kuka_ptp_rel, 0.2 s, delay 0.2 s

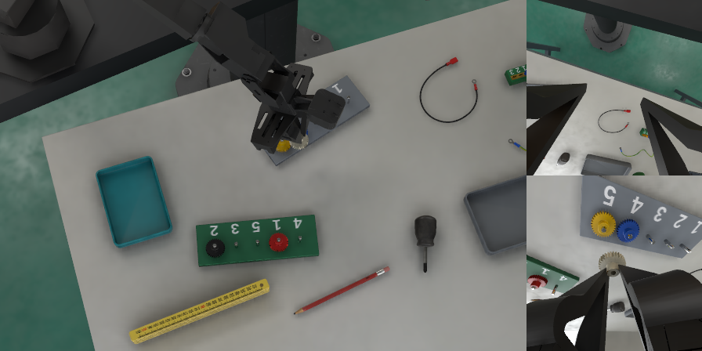R joints 39 26 91 1 41 -1, 469 -138 78, 28 24 -93, -64 77 0, 13. L joints 54 18 81 2 83 51, 314 112 174, -5 1 -100, 5 100 1, 66. Camera 951 -413 1416, -31 13 -94, 42 91 -1

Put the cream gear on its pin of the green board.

R: PTP_REL {A1 -4.53, A2 0.03, A3 -0.16, A4 -0.19, A5 0.20, A6 0.30}
R: GRIP(2.9)
